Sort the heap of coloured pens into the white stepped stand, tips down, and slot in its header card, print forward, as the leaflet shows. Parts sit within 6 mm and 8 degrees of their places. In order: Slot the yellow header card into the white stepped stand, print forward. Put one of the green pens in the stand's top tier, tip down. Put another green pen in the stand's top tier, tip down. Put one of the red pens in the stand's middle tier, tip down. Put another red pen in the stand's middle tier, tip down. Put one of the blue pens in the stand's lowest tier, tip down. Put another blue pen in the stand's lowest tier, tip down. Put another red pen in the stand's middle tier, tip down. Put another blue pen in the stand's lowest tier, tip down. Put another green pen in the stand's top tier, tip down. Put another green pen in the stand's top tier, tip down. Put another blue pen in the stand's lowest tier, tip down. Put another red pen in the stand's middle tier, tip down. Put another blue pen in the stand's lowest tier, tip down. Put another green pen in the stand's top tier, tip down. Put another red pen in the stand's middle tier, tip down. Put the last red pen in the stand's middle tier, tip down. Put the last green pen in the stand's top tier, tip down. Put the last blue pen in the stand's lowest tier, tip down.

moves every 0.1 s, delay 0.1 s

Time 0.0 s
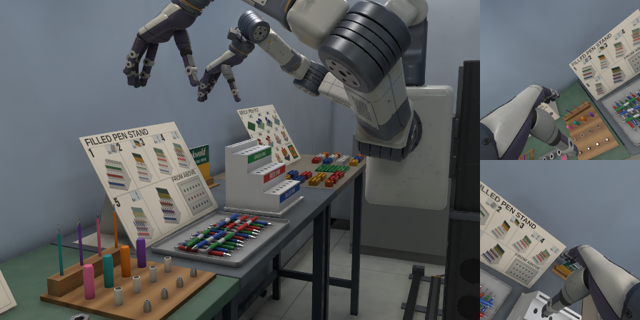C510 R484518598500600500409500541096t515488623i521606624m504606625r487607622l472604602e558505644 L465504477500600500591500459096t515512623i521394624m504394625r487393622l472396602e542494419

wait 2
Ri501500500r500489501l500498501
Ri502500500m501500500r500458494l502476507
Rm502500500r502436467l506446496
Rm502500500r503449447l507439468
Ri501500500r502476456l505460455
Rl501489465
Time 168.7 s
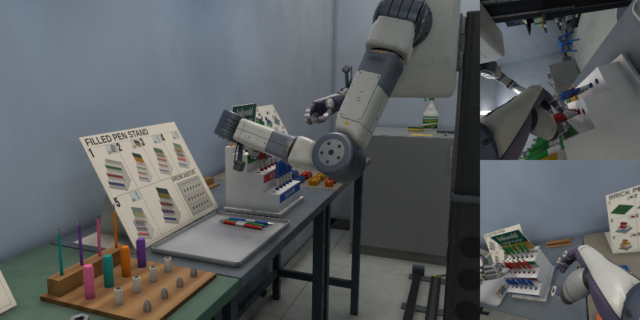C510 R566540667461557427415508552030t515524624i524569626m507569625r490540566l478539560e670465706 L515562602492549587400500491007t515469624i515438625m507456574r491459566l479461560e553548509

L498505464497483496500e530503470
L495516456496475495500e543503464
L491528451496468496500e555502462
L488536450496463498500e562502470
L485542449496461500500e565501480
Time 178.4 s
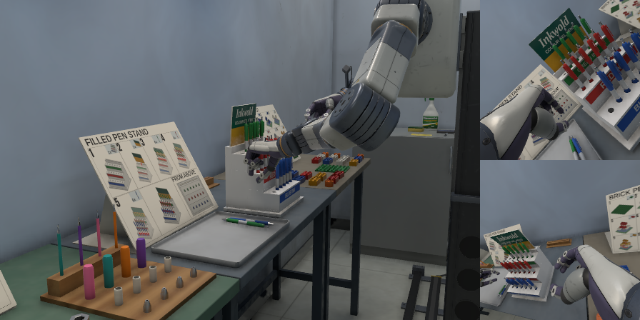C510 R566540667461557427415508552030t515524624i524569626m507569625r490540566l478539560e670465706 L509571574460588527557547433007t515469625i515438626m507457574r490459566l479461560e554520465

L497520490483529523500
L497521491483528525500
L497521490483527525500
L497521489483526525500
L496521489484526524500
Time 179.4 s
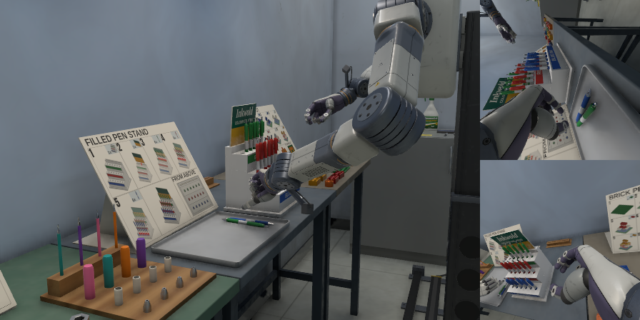C510 R566540667461557427415508552030t515524624i524569626m507569625r490540566l478539560e670465706 L505589564429560536459506409007t515469625i515438626m507457574r490459566l479461560e566524462

L497507493
L498502497499501501500
hold
hold
hold
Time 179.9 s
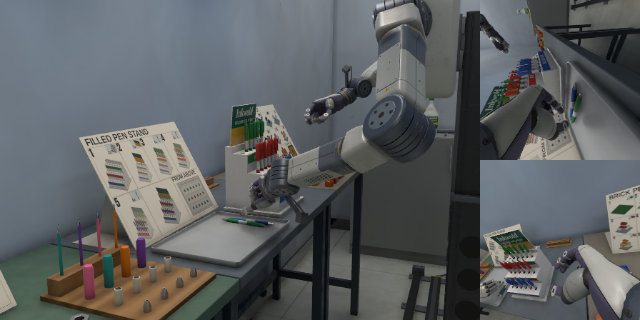C510 R566540667461557427415508552030t515524624i524569626m507569625r490540566l478539560e670465706 L503592561428557538453500412007t515469625i515438626m507457574r490459566l479461560e570527463

L500508500500503500500
L499515500500505500500
L500518500
L500514500
L499511498
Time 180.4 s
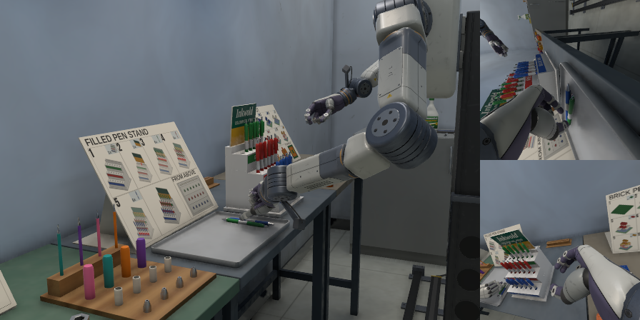C510 R566540667461557427415508552030t515524624i524569626m507569625r490540566l478539560e670465706 L503596561429557541450500414007t515469625i515438626m507457574r490459566l479461560e572531466

L497508496t500494500i501505500
L497507495
L498505496i501505500
Lt500495500i500506500
Lt501497499i501505499m500500499r500500499
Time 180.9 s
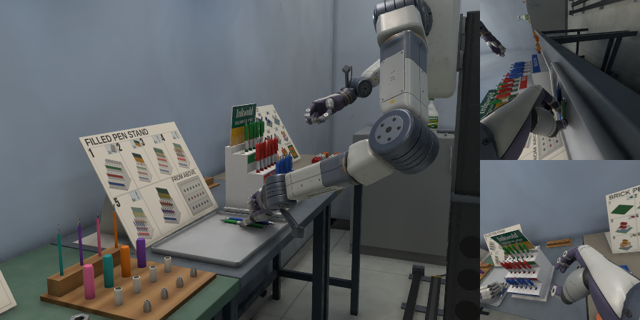C510 R566540667461557427415508552030t515524624i524569626m507569625r490540566l478539560e670465706 L503600559429557541450500414001t515464625i516441626m507457574r490459566l479461560e574533468

L499502499t501497499i501506498m500500497r500500497l500500498
Lt501497498
Lm500500497r500500497l500500497
Lm500500497r500500497
Ll500499498
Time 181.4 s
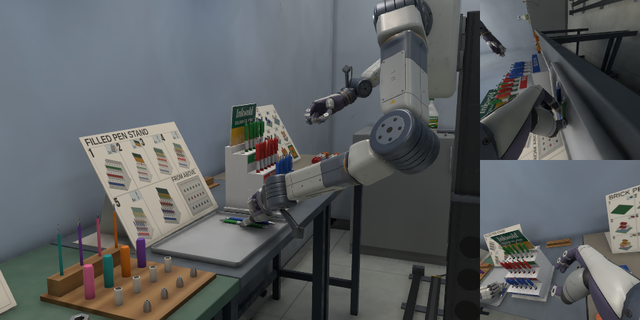C510 R566540667461557427415508552030t515524624i524569626m507569625r490540566l478539560e670465706 L503600559429557541450500414000t515464624i516442626m507457571r490459563l479461557e575534468

L499501499
L499500499i501504498
L499496500500500499500t501498500
L500489501501499498500
L500479505504495496500i500503499
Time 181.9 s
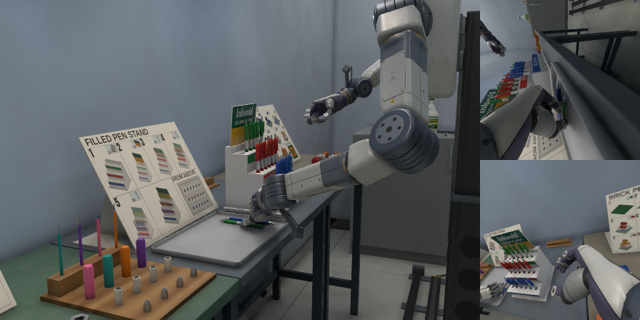C510 R566540667461557427415508552030t515524624i524569626m507569625r490540566l478539560e670465706 L502599559429558541450500414000t515464624i516442625m507457569r491459561l478460555e574533468

L500471509508489493500i500502500m500500501r499500501
L499465514513483488500
L499462519517478484500l500500501
L498460524520475481500t500497499
L498460524521473480500e461475494
